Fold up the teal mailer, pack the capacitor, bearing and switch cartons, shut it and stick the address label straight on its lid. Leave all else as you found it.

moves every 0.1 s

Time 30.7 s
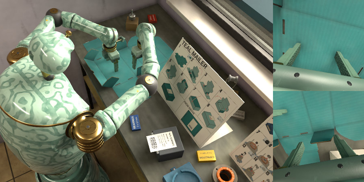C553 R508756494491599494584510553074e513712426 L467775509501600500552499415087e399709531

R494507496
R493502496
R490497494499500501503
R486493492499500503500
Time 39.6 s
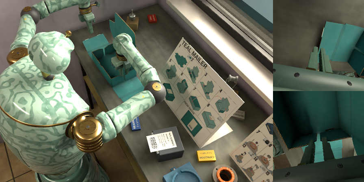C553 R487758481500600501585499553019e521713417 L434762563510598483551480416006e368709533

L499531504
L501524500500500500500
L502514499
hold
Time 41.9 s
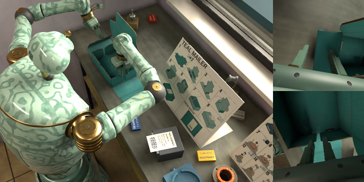C553 R487758481500600501585499553021e521713417 L452753543540591490542472414050e361709532

L527504471502501488500
L521510476502501491500
L512510481502501494500
L505507484502501495487
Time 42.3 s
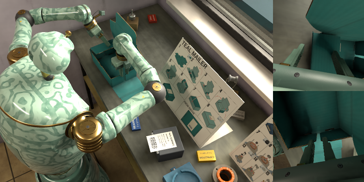C553 R487758481500600501584499554021e521713417 L460755532552585493537470412070e360712531

L503504487502500497500
L504503489502499499467
L505503492502499501500
L505503495502499501500
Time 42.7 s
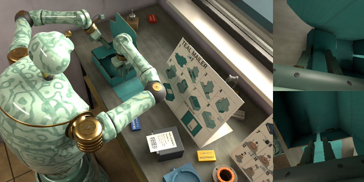C553 R487758481500600501584499554021e521713417 L462756527555583496537471412037e360713531

hold
L503501499
hold
hold
L502504499502499502500
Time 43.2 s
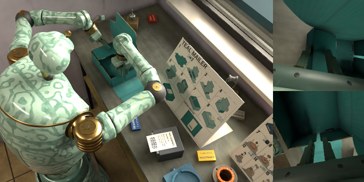C553 R487758481500600501584499554021e521713417 L462756527555584498538473411037e360713531

L503507499504498503500
L503512500505497504500
L503514500505496504500e509498502
L503516500506497505500
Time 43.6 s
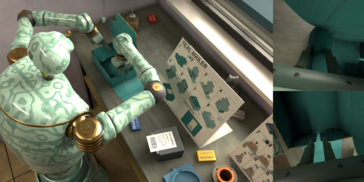C553 R487758481500600501584499554021e521713417 L462759527551586507543482412037e363712532

L503515500505497504500
L502515500505497504500
L502514500505497504497
L501514502505497504500
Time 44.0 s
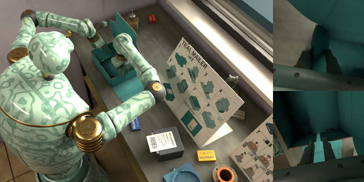C553 R487758481500600501584499554021e521713417 L462764527545587518549492413037e367713533

L500514504504497504500
L499513505504497504492
L498510506503498503490
L498508506501499502490
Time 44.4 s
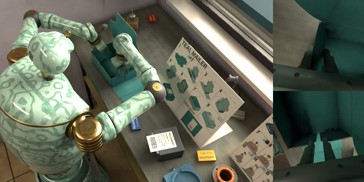C553 R487758481500600501584499554021e521713417 L462767528541588525552500415026e370714533

L498506507500500501490
L499502506500500501490
L500499505500500501491
L500498503500500501492
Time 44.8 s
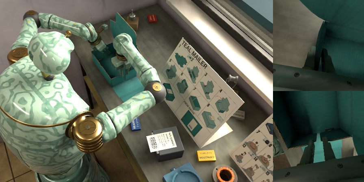C553 R487758481500600501584499554021e521713417 L461768529540588524552500415015e369714533

L500498503
hold
hold
L501500502500500500496
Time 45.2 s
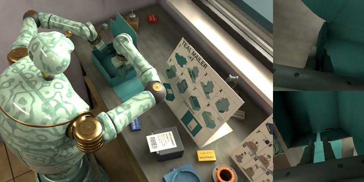C553 R487758480500600501584499554021e521713417 L461768530540588524552500415012e369714533

L501500502500500500504
hold
hold
L501500502
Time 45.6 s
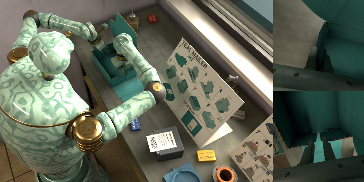C553 R487758480500600501584499554021e521713417 L461767530540588524552500415011e369714533

hold
hold
hold
L501504502
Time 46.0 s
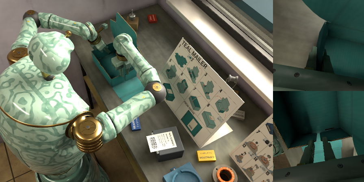C553 R487758480500600501584499553021e521713417 L461767530540588524552500415010e369714533

L501509501
L501512501
L501513501
L501516501
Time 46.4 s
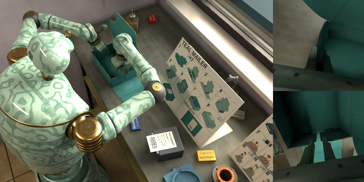C553 R487758481501600501584499554021e521713417 L461769530541588525552500415010e369715533

L501515501
L500514500
L501515500
L501518500
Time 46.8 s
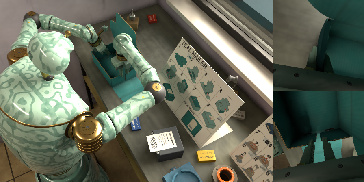C553 R487758481501600501584499554021e521713417 L461771530540588524553500415010e369716533

L501519501
L501519501
L502517501
hold
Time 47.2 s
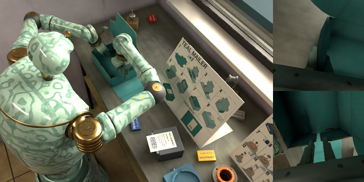C553 R487758481501600502584499554021e521713417 L461772530539589524553500415010e370716533

hold
R501500498500500498500 L502514501
R501488494501501496500 L502513501
R503482482500507498500
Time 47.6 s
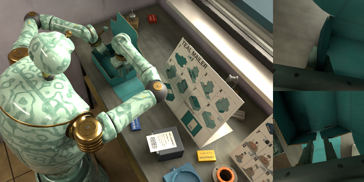C553 R487755478504600503585495552026e521711416 L461772530539589524553500415010e369716533

R506481472500513500500e516481478
R508489470499517502500e516488476
R507497475498518503500
R505500482498519503500
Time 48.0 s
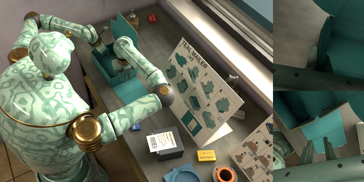C553 R489751466502600501595498530026e528705407 L461772530539589524553500415010e369716533

R503501487499520502504
R502501491499520502500
R501502494499519502506
R501502496500519502500
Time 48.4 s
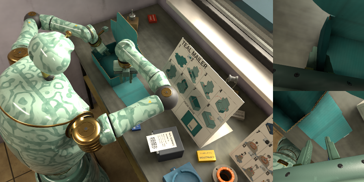C553 R490751462499600501600501501033e530701402 L461772530539589524553500415010e369716533

R501503496500519501504
R501502497500519501500
R501502498500519501503
R501503498500519501500e502499495
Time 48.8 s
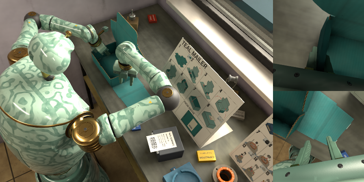C553 R490752461498600502596502473040e531699400 L461772530539589524553500415010e369716533

R502504498500519501504
R503505497500519501500
R505505497500519501504
R507506496500519501500
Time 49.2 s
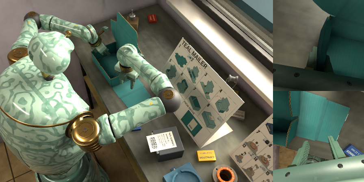C553 R491753459497600503585504447048e532698397 L461772530539589524553500415009e369716533

R509508495500518501504
R513511493500519501500
R518514492500519502503
R524519489500519502500
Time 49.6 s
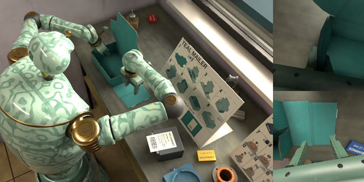C553 R498758455496600505566506425055e534699391 L461772530539589524553500415009e369716533

R527524488500518501504
R521532491500513500500
R512538496500507500500
R505530499
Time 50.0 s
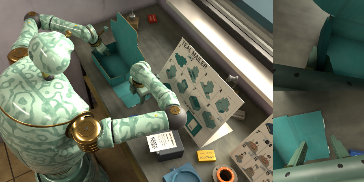C553 R505772451496600505553506415059e537706384 L461772530539589524553500415009e369716533

R502516501
R500506501
hold
hold
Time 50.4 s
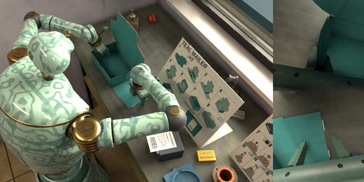C553 R505774451497600506553506416059e537709384 L461772530539589524553500415009e369716533

R498502504
R496502507e499505506
R495501509
R496500509
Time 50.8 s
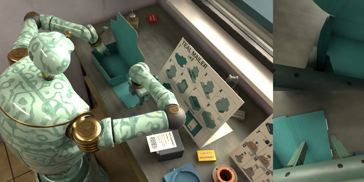C553 R504774453497600505553506415059e537709386 L461773530539589524553500415009e369716533

R497500507
hold
R499496503
R499490504
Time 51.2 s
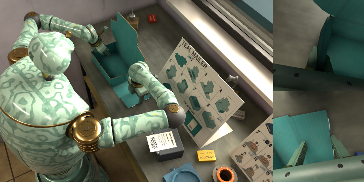C553 R503773454497600505553506416060e536709387 L461773530539589524553500415009e369716533

R497483507
R495479510
R493477514
R491478516
